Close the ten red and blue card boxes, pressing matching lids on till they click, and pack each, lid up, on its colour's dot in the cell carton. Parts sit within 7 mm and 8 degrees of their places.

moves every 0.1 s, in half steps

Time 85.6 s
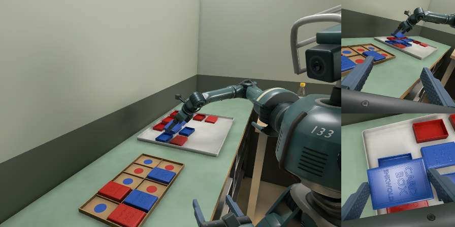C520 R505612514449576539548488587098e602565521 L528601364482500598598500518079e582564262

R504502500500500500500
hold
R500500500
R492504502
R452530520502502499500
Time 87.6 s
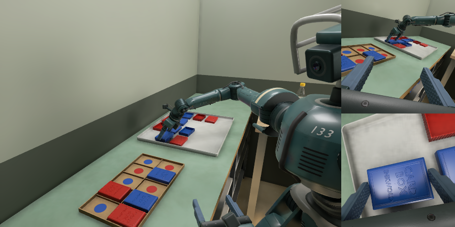C520 R491631523457587525549500587098e587566520 L528601364482500598598500518079e582564262

hold
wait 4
R501500502
hold
hold
hold
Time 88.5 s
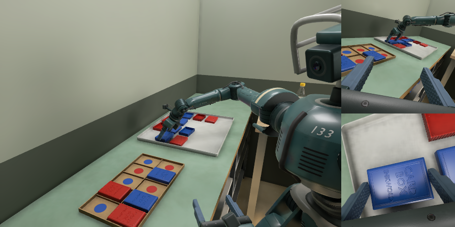C520 R491631523457587525549500587098e587566520 L528601364482500598598500518079e582564262

R500508500
R500514500
R500520500
R502528499
R502528499
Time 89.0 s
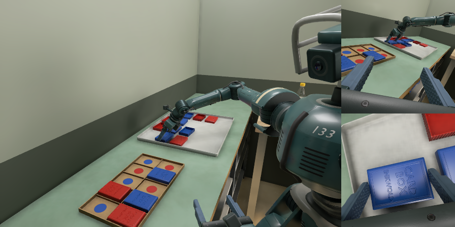C520 R491632523455586526549500587098e587566520 L528601364482500598598500518079e582563262

hold
hold
R502494499
R501462497498498497500
R490432483500486500500
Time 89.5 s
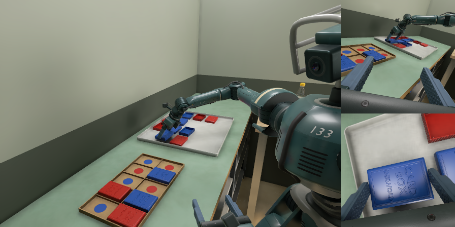C520 R491627523456587524548499588098e588566520 L527601364482500598598500518079e582564262

R484424459500474500500
R469438425500462500500
R457456400500456500500
R454470386500454500500
R452480380500454500500
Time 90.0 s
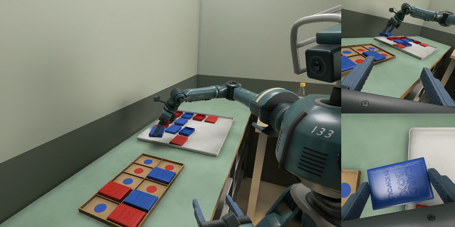C520 R483614502451587509516499599098e581566519 L528601364482500598598500518079e582564262

R452488380500454500500
R454494379498454501500
R455496381498454501500e430498473 Le501500502
R456500378500454500500
R454500379500454500500
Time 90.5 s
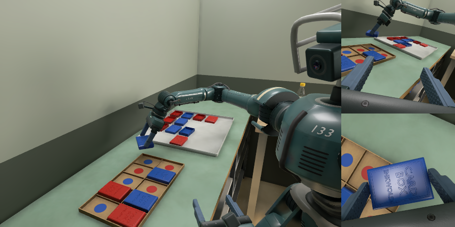C520 R469612465453587484468499595098e562567512 L528601364482500598598500518079e582563262

R455506376500454500500
R458506381498454501500e424502447
R458508381498454501500
R457506380500454500500
R458508381500454500500
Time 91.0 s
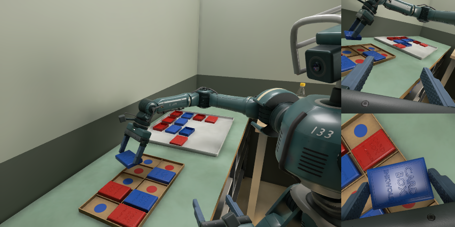C520 R457614432465587465430500571098e541569496 L528601364482500598598500518079e582564262

R461510387498456501500
R467512401499462503500
R471508417501468502500
R478506437500476500500
R484506456500482500500
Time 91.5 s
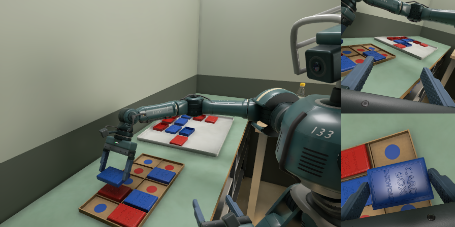C520 R449617409477587456411500546098e527572473 L528601364482500598598500518079e582564262

R490504471501488502500
R497500486
hold
hold
hold
hold
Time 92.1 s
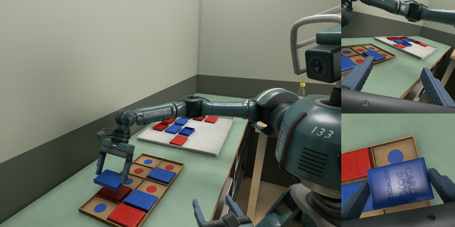C520 R448617406478587455410499543098e525572469 L528601364482500598598500518079e582564262

R490504483
R481510462
R476518445
R474524441500500500500
R480534452
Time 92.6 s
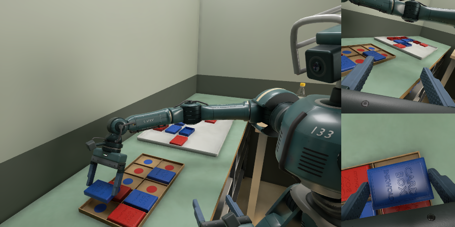C520 R443621394479587455410500543098e522573455 L528601364482500598598500518079e582564262

R486542467
R491542484
R497538495
R500528500
R501518502
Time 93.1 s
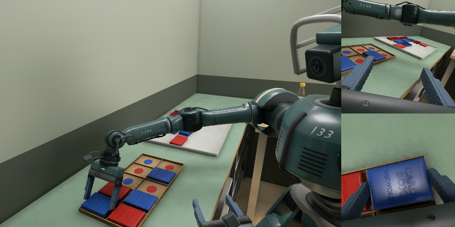C520 R441631391478587455410500543098e521578447 L528601364482500598598500518079e582564262

R501508502
hold
hold
R500502500500500500510
R500502500500500500505
hold
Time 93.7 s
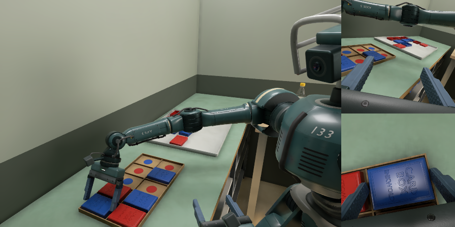C520 R441632391478587455410500543107e521579447 L528601364482500598598500518079e582564262

hold
hold
hold
R500490500
R500470500
R504454516502506499500
